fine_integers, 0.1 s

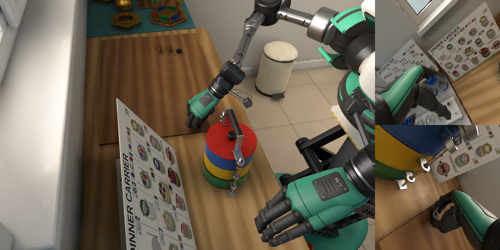R 557 -162 26, 13 -21 -97, 86 50 0, 19, tips 15 29 124, 24 63 126, 6 63 125, -10 40 62, -21 40 55. L 505 334 315, 0 0 -100, -100 0 0, 96, tips 15 12 123, 21 -106 124, 4 -106 125, -13 -107 122, -28 -104 102. Base. Camera 738 527 802, -14 -66 -74, -98 18 2
55724,-16181,2616,14546,25299,-1834,1948,1491,2853,12434,2369,6318,12563,582,6284,12473,-963,4003,6155,-2091,4007,5543,50466,33388,31539,22213,-22206,-3,9600,1508,1204,12307,2108,-10567,12423,401,-10621,12530,-1251,-10690,12154,-2811,-10437,10222,0,0,0

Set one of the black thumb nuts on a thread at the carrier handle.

55732,-16193,2593,14547,25299,-1837,448,1573,3730,12240,2268,5652,12357,565,5921,12358,-963,4002,5862,-2094,3995,5347,50462,33375,31547,22217,-22212,-4,9600,1508,1204,12307,2108,-10567,12423,401,-10620,12530,-1251,-10690,12154,-2811,-10437,10222,1,0,2
